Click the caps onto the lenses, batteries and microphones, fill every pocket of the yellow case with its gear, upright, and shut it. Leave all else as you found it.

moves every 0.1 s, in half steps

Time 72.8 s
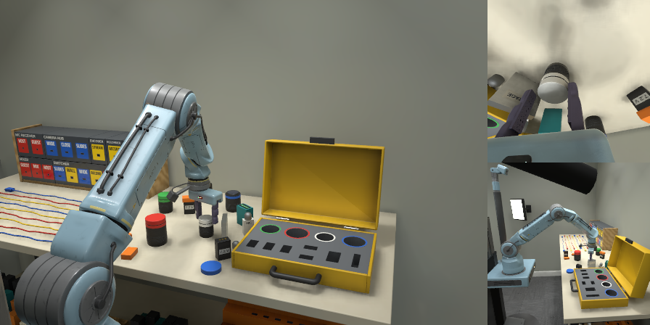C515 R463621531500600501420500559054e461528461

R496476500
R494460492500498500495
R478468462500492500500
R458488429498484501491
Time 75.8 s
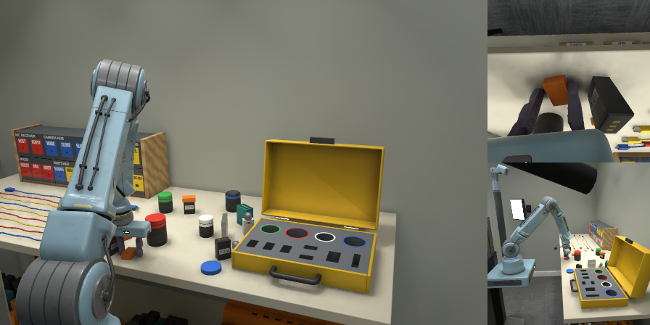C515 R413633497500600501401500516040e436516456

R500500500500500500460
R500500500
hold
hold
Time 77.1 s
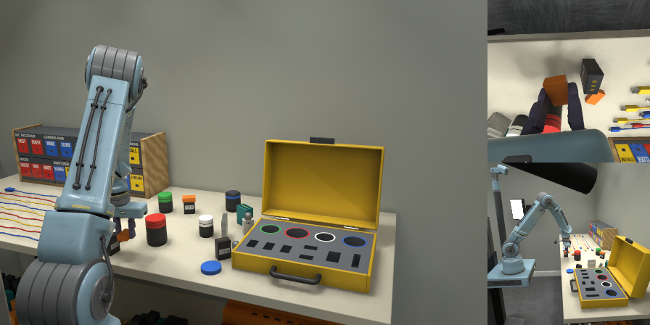C515 R412618498500600501402499519028e437509448

R448462526498536501500e473498499
R447488529498536501500
R458504524500528500500
R477508513500516500500
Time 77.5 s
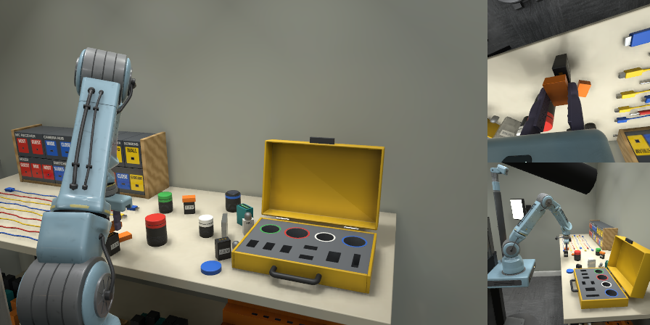C515 R401615504500600501409499541028e431510450

hold
hold
R500500500
hold
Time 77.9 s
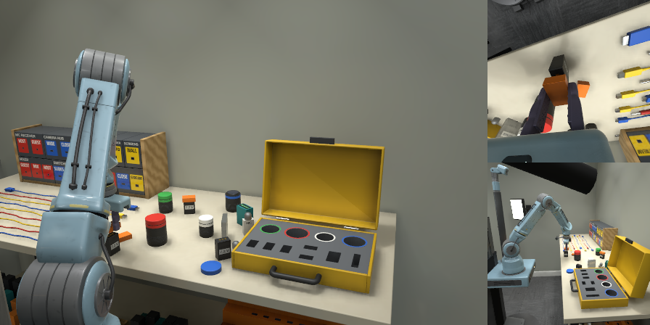C515 R401616504499600500409499542028e431511450

hold
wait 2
R498504496500498500500
R497508495502496499500
R497508495
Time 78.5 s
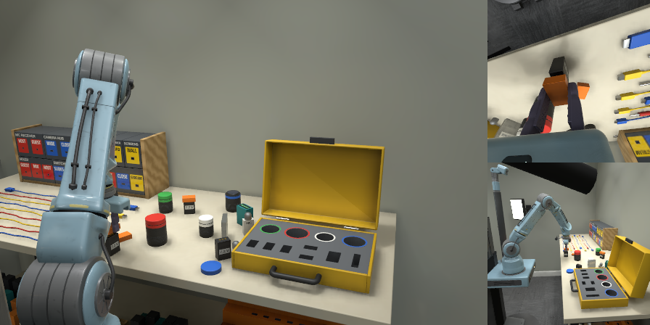C515 R401617503500600501409499540028e430511450

R497508495
R497508495500498500500
R498510496
R499510498
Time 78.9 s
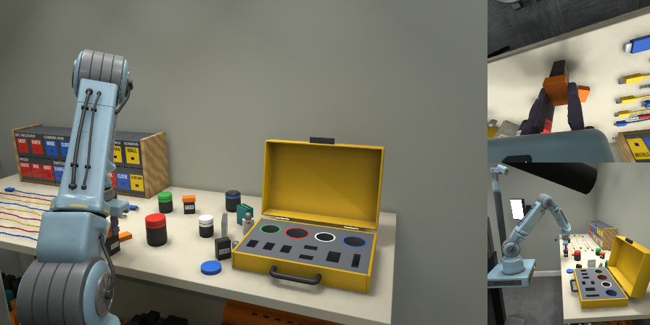C515 R401619502500600501408499540028e430511451

R500510500
R500510500
R500510500
R500510500
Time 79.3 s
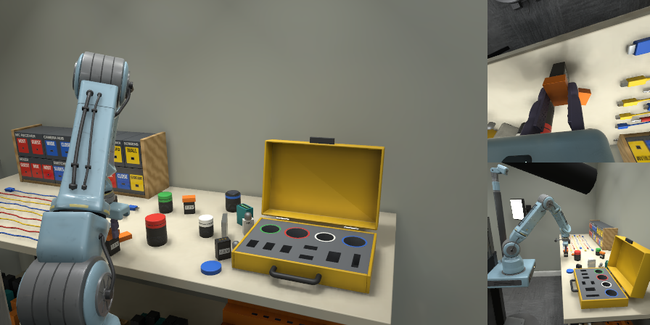C515 R401621502500600501408499540028e429512452

R500508500
hold
hold
R500512500
R500520500
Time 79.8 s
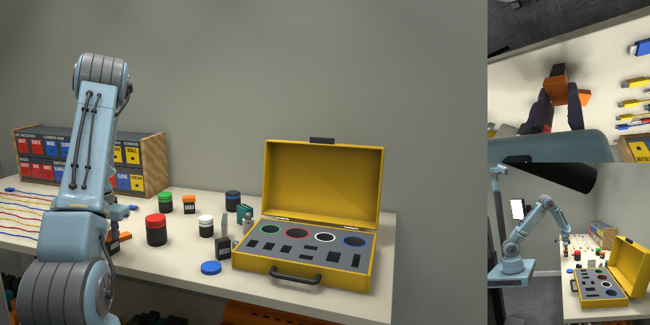C515 R401621502500600502408500540028e429512452

R500528500
R500536500
hold
R500534500
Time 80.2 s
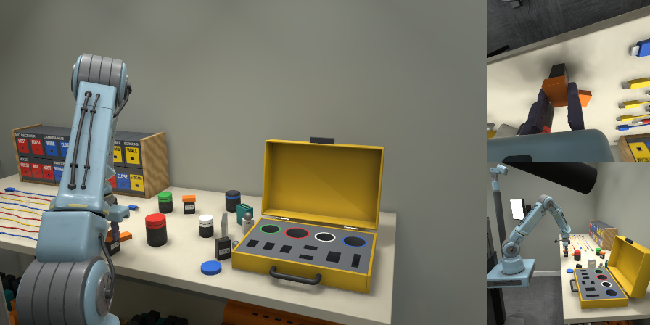C515 R401622502501600502408500540028e428513453

hold
hold
R500522500
R500514500
R500506500
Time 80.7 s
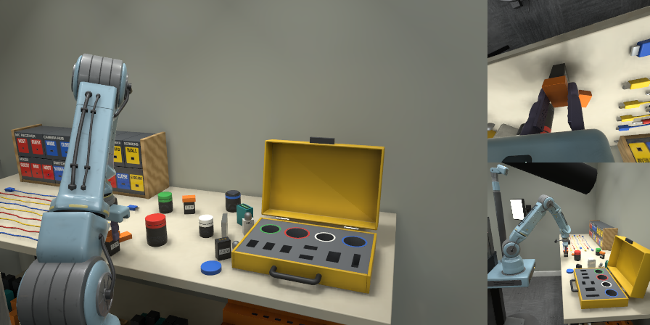C515 R401622502501600502408500540028e428513453

R500498500498500501511
R498496501
hold
R500500500501500502500
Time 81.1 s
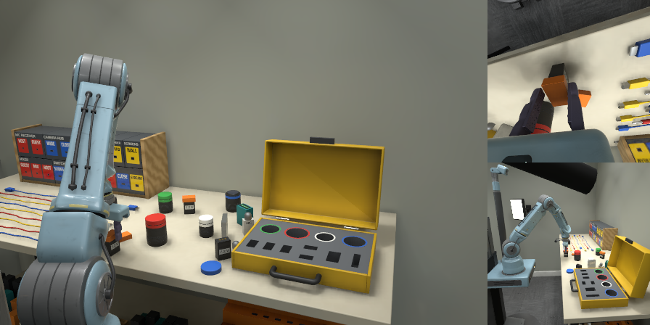C515 R400622502501600501408500540039e428513453

hold
R498498501
R496494502
R496478502
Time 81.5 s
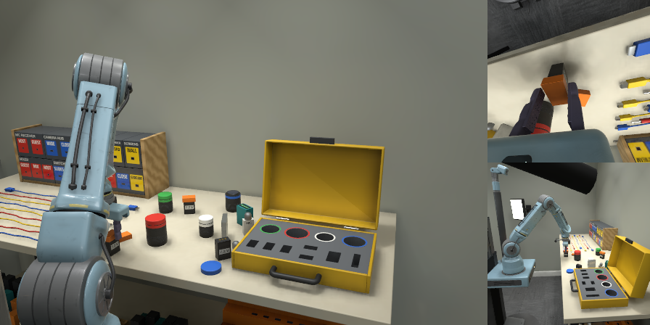C515 R400621502500600501408500540039e429512452

R500462504500502500500
R502454519500508500500
R503462540500518500500
R504492571500534500500
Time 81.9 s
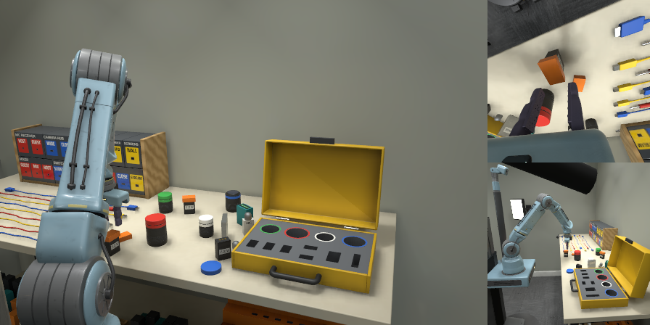C515 R400612509500600501413499549039e429510450

R506522588498546501500
R508544583498542501500
R506550561500530500500e495556551
R504546536502518499500e500542538
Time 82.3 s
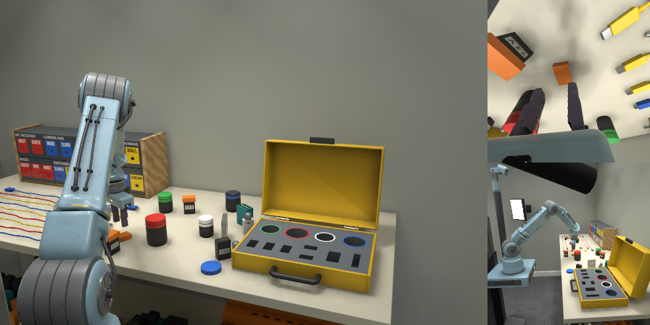C515 R402620523500600500428500569039e427522462

R501540517e499526522
R500520504e498512510
R501508502e499504503
hold
R500500500
